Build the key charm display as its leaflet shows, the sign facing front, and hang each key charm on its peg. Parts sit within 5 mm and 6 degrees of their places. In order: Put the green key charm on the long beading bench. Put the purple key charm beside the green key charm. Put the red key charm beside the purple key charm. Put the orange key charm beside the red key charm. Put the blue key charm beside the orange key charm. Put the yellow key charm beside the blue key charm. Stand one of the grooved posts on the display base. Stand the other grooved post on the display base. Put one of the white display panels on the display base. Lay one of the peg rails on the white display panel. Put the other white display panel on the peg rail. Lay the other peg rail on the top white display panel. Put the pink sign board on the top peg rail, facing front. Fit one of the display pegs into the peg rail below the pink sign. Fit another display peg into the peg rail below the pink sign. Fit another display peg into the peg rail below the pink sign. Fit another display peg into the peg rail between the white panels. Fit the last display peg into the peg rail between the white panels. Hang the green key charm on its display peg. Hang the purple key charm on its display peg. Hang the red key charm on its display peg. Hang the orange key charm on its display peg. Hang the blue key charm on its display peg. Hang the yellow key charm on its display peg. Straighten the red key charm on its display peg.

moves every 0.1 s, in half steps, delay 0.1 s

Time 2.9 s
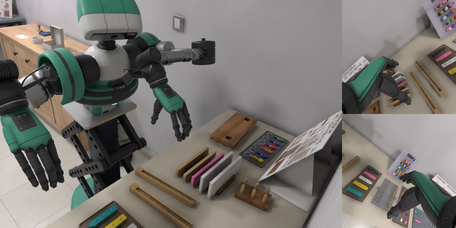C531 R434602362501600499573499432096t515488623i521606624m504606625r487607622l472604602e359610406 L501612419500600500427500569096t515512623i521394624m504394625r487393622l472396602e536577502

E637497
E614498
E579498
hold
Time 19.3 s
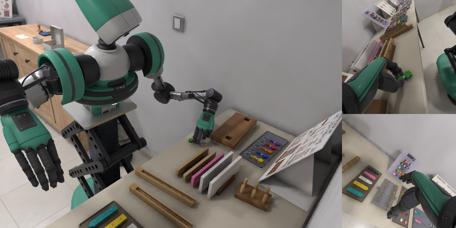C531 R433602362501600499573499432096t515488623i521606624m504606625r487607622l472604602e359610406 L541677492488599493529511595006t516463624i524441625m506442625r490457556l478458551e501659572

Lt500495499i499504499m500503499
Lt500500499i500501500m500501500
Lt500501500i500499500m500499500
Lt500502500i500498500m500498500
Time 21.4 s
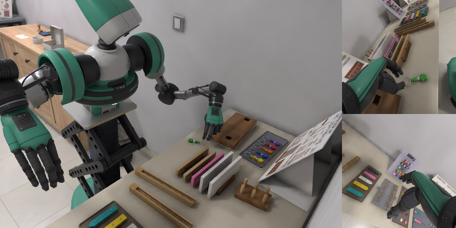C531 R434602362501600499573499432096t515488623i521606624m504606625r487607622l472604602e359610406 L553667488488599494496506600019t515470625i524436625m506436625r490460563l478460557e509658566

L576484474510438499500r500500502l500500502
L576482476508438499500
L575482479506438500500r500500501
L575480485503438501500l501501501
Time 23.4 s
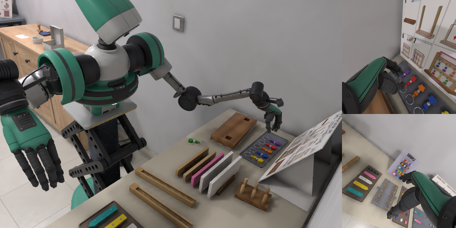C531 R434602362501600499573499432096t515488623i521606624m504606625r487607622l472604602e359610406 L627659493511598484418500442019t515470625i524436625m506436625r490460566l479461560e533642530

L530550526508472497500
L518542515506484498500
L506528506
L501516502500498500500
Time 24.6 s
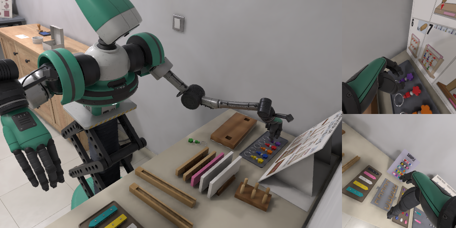C531 R434602362501600499573499432096t515488623i521606624m504606625r487607622l472604602e359610406 L633674498512599492430503429019t515470625i524436625m506436625r490460566l479461560e535639527

L500516500
hold
hold
L500502500t501501500
hold
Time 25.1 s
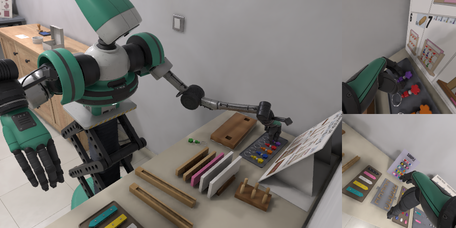C531 R433602362501600499573499432096t515488623i521606624m504606625r487607622l472604602e359610406 L632676498512599492430503429019t515470624i524436625m506436625r490460566l479461560e534640526

hold
Lt500495500i500505500m500505500
hold
Li500506500m500505500
Lt500495500i500504500m500506500
Lt501496499i499503499m500503499
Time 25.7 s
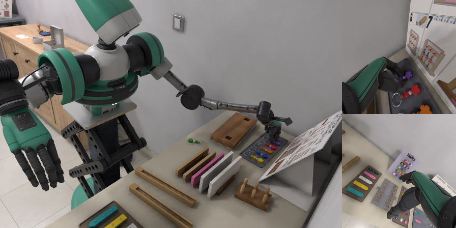C531 R434602362501600499573499432096t515488623i521606624m504606625r487607622l472604602e359610406 L633676498513599493430504429011t515466624i524441626m506439626r490460566l479461560e535640527

Lt501491497i499504498m500505497r500500497l500500498
Lt502487495i498506497m500506496l501500497
Lr500500497
Lt502488496i499508498m499506498r500500497l501499497
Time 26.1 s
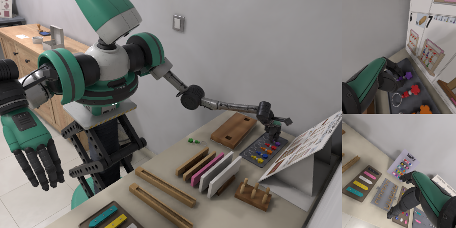C531 R434602362501600499573499432096t515488623i521606624m504606625r487607622l472604602e359610406 L632676498512599493430504429007t515463624i524442625m507441624r490460563l479461557e534640526

Lr500500497
L500498500r500500497l500500498
L500496500r500500497l500500498
L500490500500502500500
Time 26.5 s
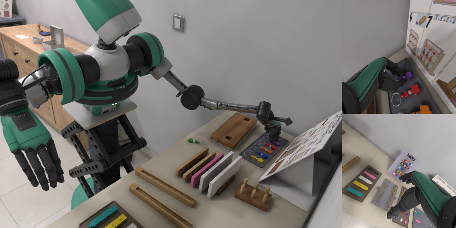C531 R434602362501600499573499432096t515488623i521606624m504606625r487607622l472604602e359610406 L632676498512599493430503429007t515464624i524442626m506442625r490460560l479460555e534640526

L500482500500504500500m500505498r500499497l500499498
L500476500502512499500
L497470499502522499500
L497468499500534500500r499499499l500499499
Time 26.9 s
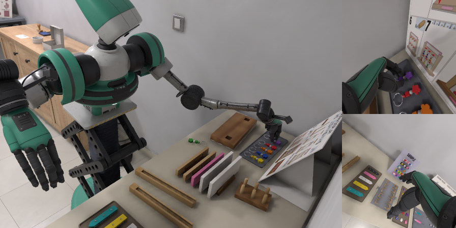C531 R434602362501600499573499432096t515488623i521606624m504606625r487607622l472604602e359610406 L632673497512599493426504433007t515464624i524442626m506442625r490459557l479459552e534641528

L497466499500546500500
L495468497502556499500
L490470495502562499500i498508497r500498499
L482472489503564497500
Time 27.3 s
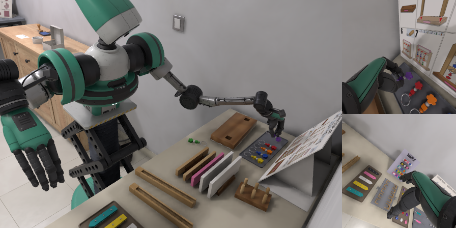C531 R434602362501600499573499432096t515488623i521606624m504606625r487607622l472604602e359610406 L631666497510599490408505462007t515464624i524442626m506442625r490459556l478458552e533644536

L471474484503564497500
L461476477505564496500
L453478474507564496500
L444482472507564496500e490508546
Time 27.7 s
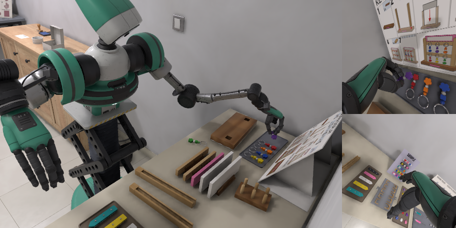C531 R434602362501600499573499432096t515488623i521606624m504606625r487607622l472604602e359610406 L625661493508599490401509506007t515464624i524442625m506442625r490457556l478458551e530647545

L437486470507564496500
L429488471508564497500
L419494472508564497500
L409498474506564500500
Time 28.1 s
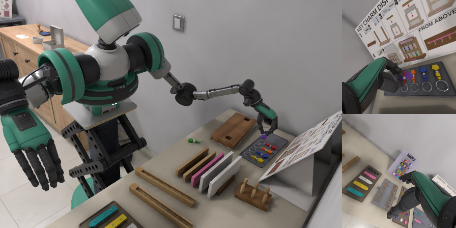C531 R434602362501600499573499432096t515488623i521606624m504606625r487607622l472604602e359610406 L612658488508599492414511549007t515464624i524442625m506442625r490457556l478458551e528649554

L401504474506566500500
L393504477506566500500
L387508479505564503500
L384508482504562505500
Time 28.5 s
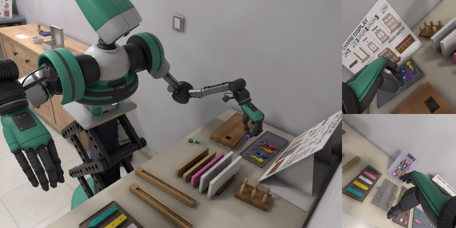C531 R434602362501600499573499432096t515488623i521606624m504606625r487607622l472604602e359610406 L591658483508599494444510583007t515464624i524442625m506442625r490457556l478458551e523651561

L380510488503560508500
L372512497501560510500
L367514505500558513500
L365514507501556515500e466514524
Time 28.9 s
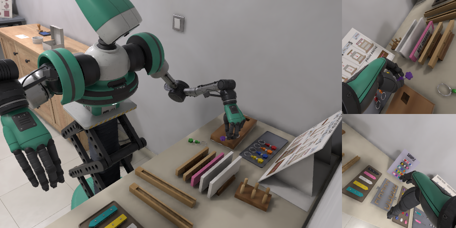C531 R434602362501600499573499432096t515488623i521606624m504606625r487607622l472604602e359610406 L566660481502600493483507598007t515464624i524442625m506442625r490457556l478458551e518652568

L368516509501552515500e464516518
L382522508500546513500
L403532507499538511500
L430538507499528511500t501488496m500504499l500500499
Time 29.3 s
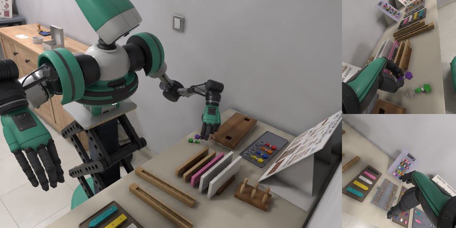C531 R434602362501600499573499432096t515488623i521606624m504606625r487607622l472604602e359610406 L541664482493600494517507598007t515464624i524442625m506442625r490457556l478458551e511655572

L457540504501518508500
L480534503
L492526501
L498516501
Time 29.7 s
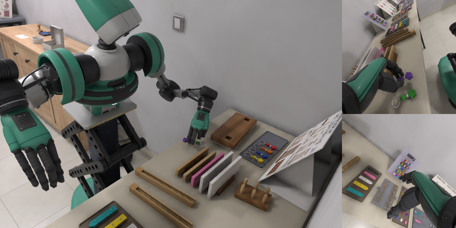C531 R434602362501600499573499432096t515488623i521606624m504606625r487607622l472604602e359610406 L533671483489599495527508596007t514464624i524443625m506441625r490457556l478458551e507656574

hold
hold
hold
L501500502496494499500
L501504502494486500500
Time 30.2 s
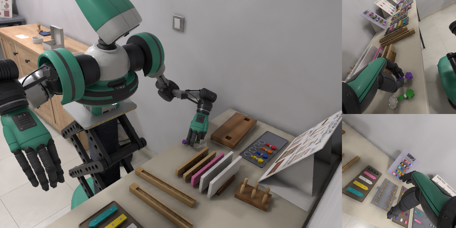C531 R434602362501600499573499432096t515488623i521606624m504606625r487607622l472604602e359610406 L533673483488599495527508596007t514464624i524443625m506441625r490457556l478458551e506656574

L499512503492482501500
L499520503494484500500
L499520503496490499500
L501514502
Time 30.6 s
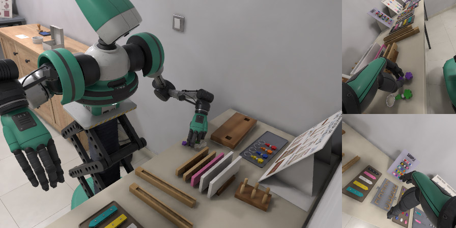C531 R433602362501600499573499432096t515488623i521606624m504606625r487607622l472604602e359610406 L533676483489599489516513598007t514464624i524443625m506441625r490457556l478458551e499657577

L500506500
hold
hold
Lt501494499i499504499m500503499
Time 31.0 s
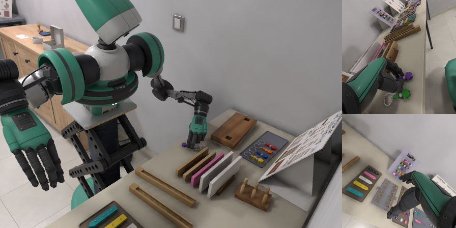C531 R434602362501600499573499432096t515488623i521606624m504606625r487607622l472604602e359610406 L533677483489599488515513598007t514464624i524443625m506441626r490457556l478458551e499657577

Lt501500500i500500501m500501500
Lt500501500i500499500m500499500
Lt500502500i500499500m500498500
Lt500503500i500498499m500498500
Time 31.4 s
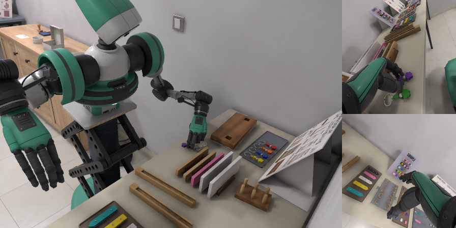C531 R434602362501600499573499432096t515488623i521606624m504606625r487607622l472604602e359610406 L533677483489599488516513598009t514464624i524440626m506439626r490457556l478458551e499657577

Lt500504500i500498499m500497499
Lt500506500i500496499m500497499
Lt500506501i500497500m500497500
Lt500506500
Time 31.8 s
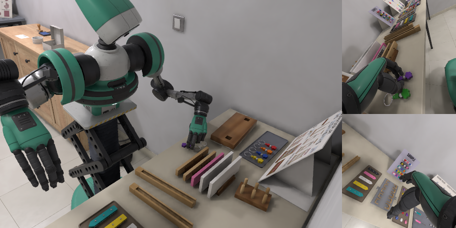C531 R433602362501600499573499432096t515488623i521606624m504606625r487607622l472604602e359610406 L533677483489599488516513598016t514467623i524437625m506436625r490457556l478458551e499657577

Lt500506501
L501498502
L501494502
L503486501500498500500t500504501
L504476501500496500500t500499500i500499500r500501502l500501501
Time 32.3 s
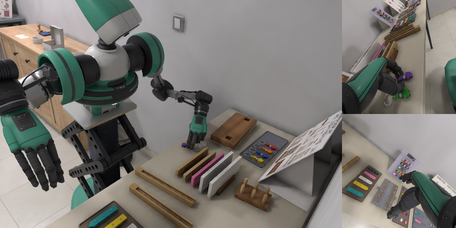C531 R434602362501600499573499432096t515488623i521606624m504606625r487607622l472604602e359610406 L533676483489599488515513598021t514472624i524436625m506435626r490457556l478458551e499657577

L518466502503490501500r500502504l500501503
L534462507504482501500r500503505l501502506
L555462513508470504500i499500500m500501500r500501506e523498486
L576464519510458505500l501500502
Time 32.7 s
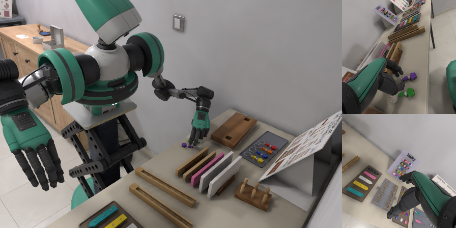C531 R434602362501600499573499432096t515488623i521606624m504606625r487607622l472604602e359610406 L537670484490599489506511599021t514471624i524435626m506435626r490460560l478460555e503657576

L594468521512448504500r500499503l500500502
L603472524514442504500r500500502
L608476525515438506500r500500502
L605480524513436506500l500500502
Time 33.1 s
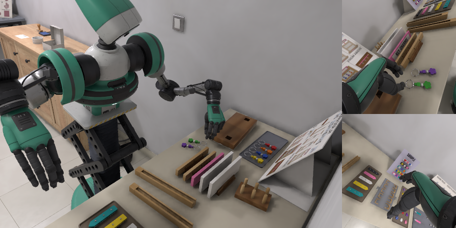C531 R434602362501600499573499432096t515488623i521606624m504606625r487607622l472604602e359610406 L556663489488599494470502595020t515471624i523436625m506436626r490459564l478461558e511655572

L600484521512436504500r500501501
L597488518510436505500r500501501l501500501
L592492517508438504500l501500501
L590494516506436504500e530492464
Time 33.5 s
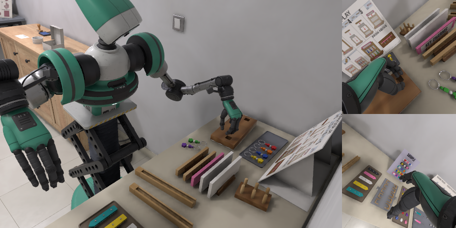C531 R434602362501600499573499432096t515488623i521606624m504606625r487607622l472604602e359610406 L576660493485599495432493573020t514471624i523436625m506436626r490460566l479461559e519652568

L585496514505436503500
L580496511505436503500
L577498510504436501500
L573498509504436499500
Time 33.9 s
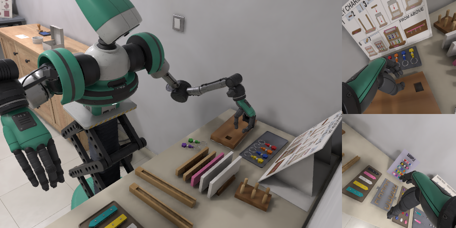C531 R434602362501600499573499432096t515488623i521606624m504606625r487607622l472604602e359610406 L593659496484598492408488536020t514471624i523436625m506436626r490460566l479461560e525649560

L569500504503436497500
L564500502503436495500
L560502497502436493500
L556504492503436491500
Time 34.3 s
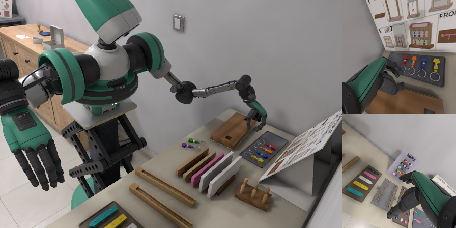C531 R434602362501600499573499432096t515488623i521606624m504606625r487607622l472604602e359610406 L608659497490599487401489492020t514471624i523436625m506436626r490460566l479461560e530647550

L552508487502438489500
L548512480504440486500
L542518475503444484500
L533526474503450484500
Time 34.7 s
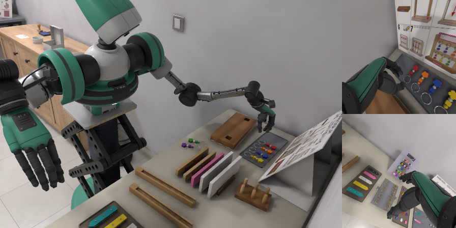C531 R434602362501600499573499432096t515488623i521606624m504606625r487607622l472604602e359610406 L619661494502599486413495451020t515471624i523436625m506436626r490460566l479461560e534643538

L526532478502460487500
L518532485501472491500
L510528492503484495500
L503524497501492497500
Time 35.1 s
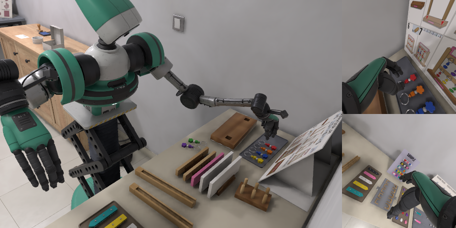C531 R434602362501600499573499432096t515488623i521606624m504606625r487607622l472604602e359610406 L624667490513599489428502430020t515471624i523436625m506436626r490460566l479461560e534641530

L502516499
L500506500
hold
hold
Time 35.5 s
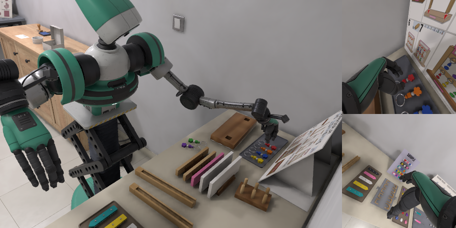C531 R434602362501600499573499432096t515488623i521606624m504606625r487607622l472604602e359610406 L625670490514599490430502429020t515471624i523436625m506436626r490460566l479461560e534641529

hold
L500506500503502501500
L501514497504502501500
L501524497504502501500
L499528498503502501500
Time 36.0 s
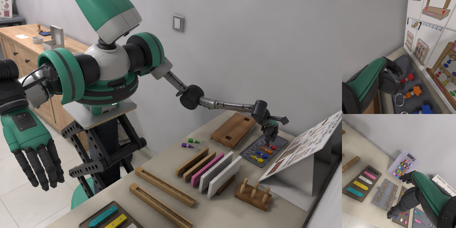C531 R434602362501600499573499432096t515488623i521606624m504606625r487607622l472604602e359610406 L625672490513599492429504430020t515471624i523436625m506436626r490460566l479461560e534641529

L498524501
L499514498
L500506500
hold
